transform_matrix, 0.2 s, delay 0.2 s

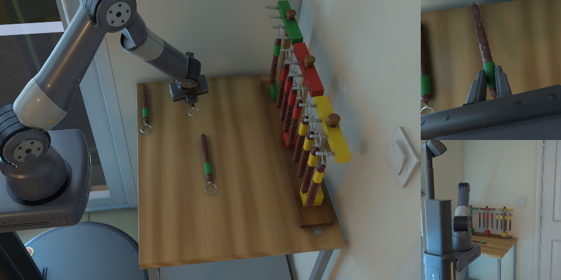R 474 321 62, 4 47 -88, 98 15 12, 17. Base. Camera 412 -746 1078, 8 65 -75, 99 -11 1
matrix: -0.188 0.981 0.040 0.474 0.872 0.148 0.466 0.321 0.451 0.122 -0.884 0.062; gripper: 0.017
base: 0.000 0.000 0.000

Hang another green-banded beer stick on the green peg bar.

matrix: -0.402 0.907 0.128 0.502 0.882 0.345 0.322 0.336 0.248 0.243 -0.938 0.094; gripper: 0.015
